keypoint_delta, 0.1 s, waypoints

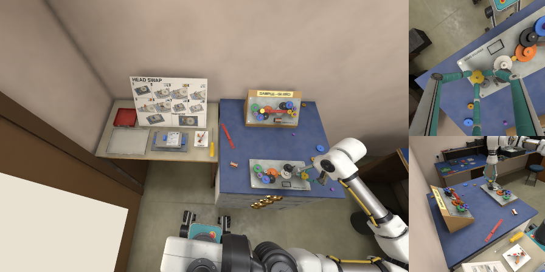R 485 846 237, 0 100 -1, -44 1 90, 29, tips 0 -20 199, 18 11 199, -19 11 199. Base. Camera 909, -1 88 48, 100 1 0

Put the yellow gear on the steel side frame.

R500506500494500512507500487t500510498i485491495m513493496 B500500500
